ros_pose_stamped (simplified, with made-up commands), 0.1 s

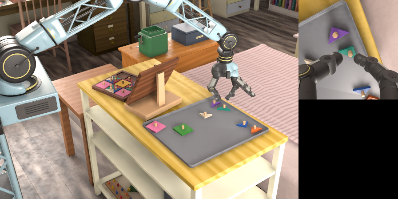R 900 -77 69, 0 0 -100, 94 -35 0, 21, tips 0 -23 175, 30 126 156, 0 21 178, -30 126 156. Base. Camera -34 -1352 983, 35 79 -51, 90 -43 -4
pose: {position: {x: 0.8996, y: -0.0772, z: 0.0689}, orientation: {x: 0.820, y: 0.572, z: 0.001, w: 0.001}}
gripper: {position: 0.0205}
thumb: {thumb_x: 0.0000, thumb_y: -0.0229, thumb_z: 0.1753}
index: {index_x: 0.0303, index_y: 0.1258, index_z: 0.1560}
middle: {middle_x: 0.0000, middle_y: 0.0209, middle_z: 0.1776}
ring: {ring_x: -0.0303, ring_y: 0.1259, ring_z: 0.1559}
base: {forward: 0.0000, left: 0.0000, turn_left: 0.000}

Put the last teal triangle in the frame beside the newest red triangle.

pose: {position: {x: 0.9016, y: -0.0847, z: 0.0647}, orientation: {x: 0.820, y: 0.572, z: 0.002, w: 0.004}}
gripper: {position: 0.0203}
thumb: {thumb_x: 0.0000, thumb_y: -0.0229, thumb_z: 0.1754}
index: {index_x: 0.0303, index_y: 0.1276, index_z: 0.1541}
middle: {middle_x: 0.0000, middle_y: 0.0207, middle_z: 0.1776}
ring: {ring_x: -0.0303, ring_y: 0.1283, ring_z: 0.1532}
base: {forward: -0.0001, left: 0.0000, turn_left: 0.000}
